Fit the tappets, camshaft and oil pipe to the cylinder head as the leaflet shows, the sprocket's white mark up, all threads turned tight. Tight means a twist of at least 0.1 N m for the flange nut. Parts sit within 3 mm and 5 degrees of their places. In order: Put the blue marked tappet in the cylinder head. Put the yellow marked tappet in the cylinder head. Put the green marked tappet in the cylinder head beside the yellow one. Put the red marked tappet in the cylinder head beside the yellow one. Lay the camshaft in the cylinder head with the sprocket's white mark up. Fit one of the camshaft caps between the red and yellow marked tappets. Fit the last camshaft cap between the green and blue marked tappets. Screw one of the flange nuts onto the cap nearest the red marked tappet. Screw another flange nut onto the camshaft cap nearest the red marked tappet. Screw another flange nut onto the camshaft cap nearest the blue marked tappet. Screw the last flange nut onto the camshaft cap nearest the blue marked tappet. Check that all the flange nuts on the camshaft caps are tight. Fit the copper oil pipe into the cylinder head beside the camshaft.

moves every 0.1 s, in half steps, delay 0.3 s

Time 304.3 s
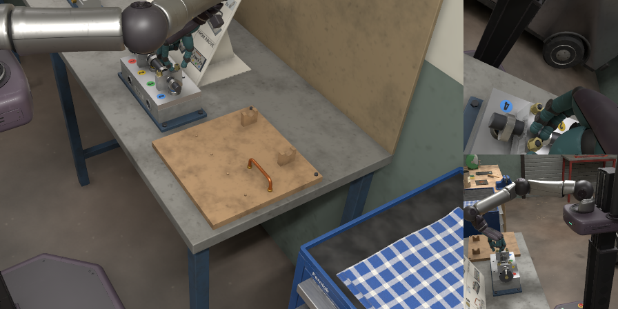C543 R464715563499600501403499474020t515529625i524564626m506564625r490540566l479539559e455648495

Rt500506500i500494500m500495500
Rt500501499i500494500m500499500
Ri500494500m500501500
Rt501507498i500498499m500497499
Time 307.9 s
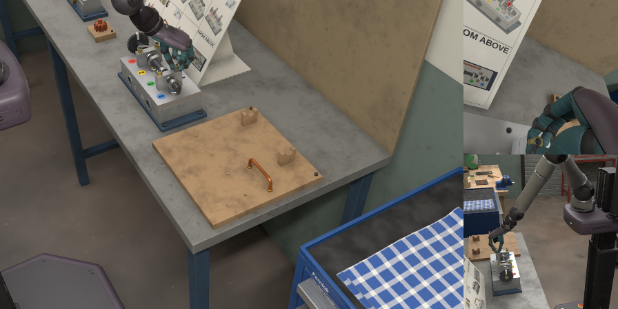C543 R464715563499600500598501519003t517537625i524555625m505556624r490543556l478542551e391590547

R499496498496654497500
R498496496497658499500t500520493i499494497m500495497
R497496495496658500500
R497496495496658502500
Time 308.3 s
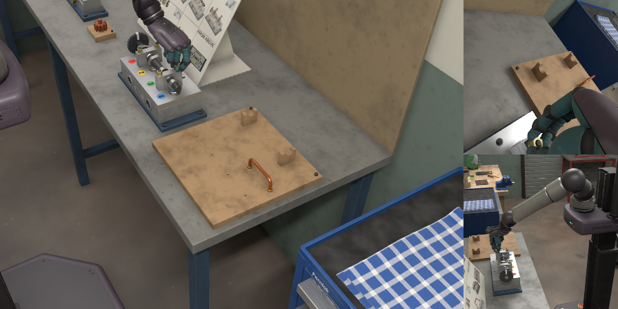C543 R465715564500600502582501442004t515535625i523553625m506556625r490543556l478542551e367614567

R496496493496658502500t504520493i499496499m500492496
R496496493497640504500t502511497i499498500m500495498
R496496493497600504500t500501500i500499500m500499500
R497496495497558504500t500497500i500502499m500501500
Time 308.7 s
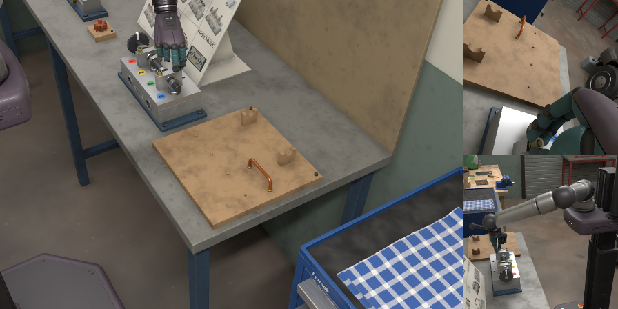C543 R465715564501600501513501401003t512536624i524552624m506557625r490543556l478542551e375630571

R496498496t501496500i500504500m500503500
Rt502494499i501510500m500507499r500499502l500500502
Rt503495499i500509501r500498504
Rt503497500m500503500r501497505l501498505
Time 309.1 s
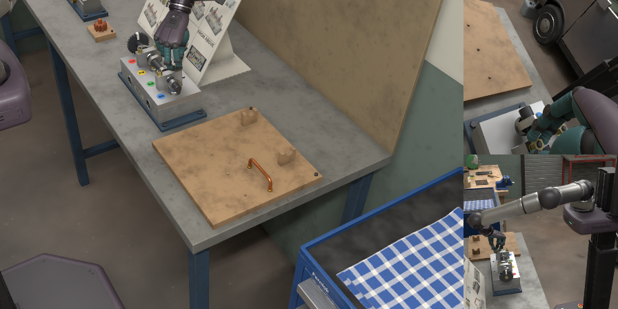C543 R465715563501600500461500408008t511533625i524553624m506559626r490543556l478542551e391634569

Rt502500500r500499506l500499503
Ri500502500l501497504
Rr500501503l501499503
R498498496500496500500r500500502
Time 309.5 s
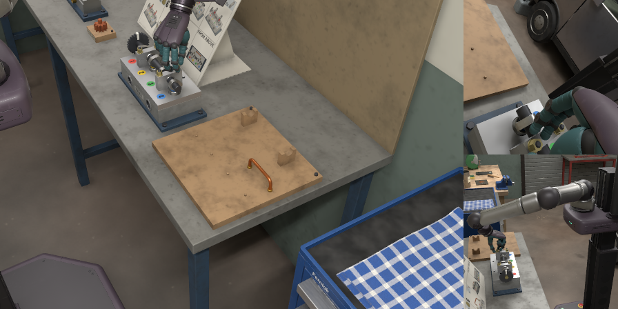C543 R465715563500600499459500409021t514528624i524563625m506565625r490540561l478540555e393635569

R498498496502462499500m501500500r500500502e461500511
R499498498502420499500l500500501
R497498499501382502500l500500501
R497498499500364500500
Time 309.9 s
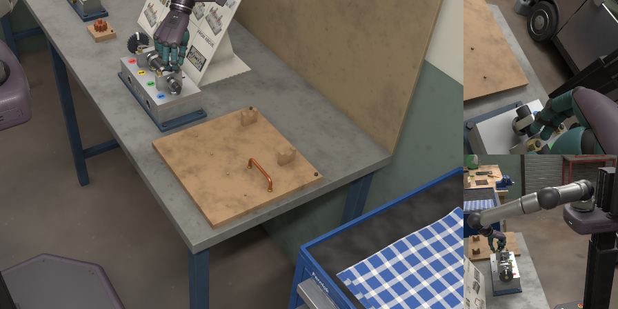C543 R465715563500600499460499408021t515529624i524564625m506564625r490541565l479539558e392635569

R498496496498356501500r500499500e375458504
R498498496499354498500
R498496496499352498500
R498498496499352498500
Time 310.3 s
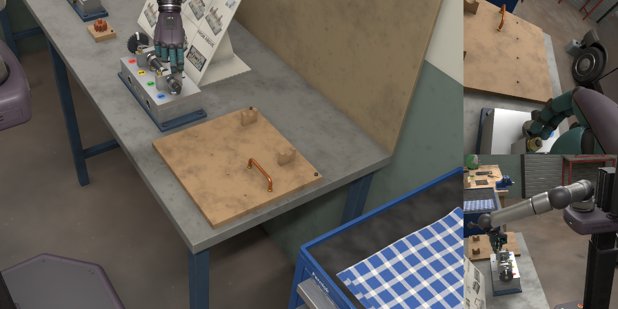C543 R465715564500600501516501401021t515529624i524564625m507564625r490541566l479539559e379632571

R497498495499352498500
R499500494499354498500
R497498495500362496500
R496496497500372496500
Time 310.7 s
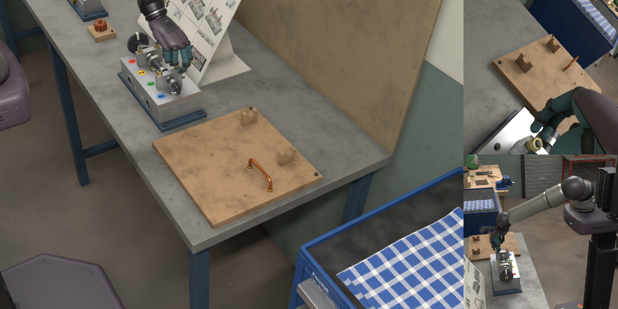C543 R465715563499600501574502433021t515529624i524564625m507564625r490540566l479539559e366621569

R497492499503382496500t498502500e681374347
R498490501503390496500e681408338
R500490500504396498500t492503499e673436331
R501490497504402498500t488502499e658462328
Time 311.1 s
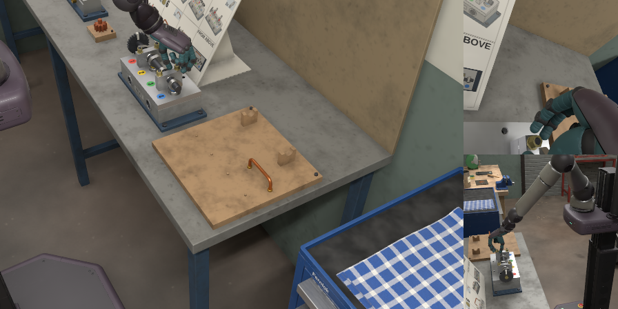C543 R464716563498600499600502507022t520527625i524564625m507564625r490540566l479539559e381596556

R502490495504410498500t487501499e640482332
R505490493504418498500t485500500e626498335
R508492489503426501500t490502500i500499500m499498500e618516329
R510494488503430501500t493496501i500500501m499500500
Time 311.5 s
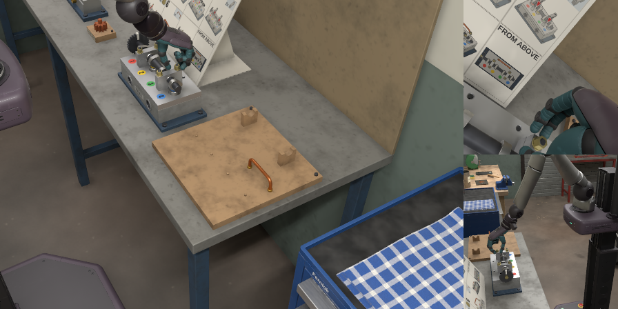C543 R463716564499600499582501557019t524531624i524564625m507564625r490540566l479539559e407585533

R511496486502434499500t491495501
R512496488501438497500t490492502m500501500e619604264
R516494488501442497500t486490502e608640263
R518492487503446496500t484488502m501500500e588664282
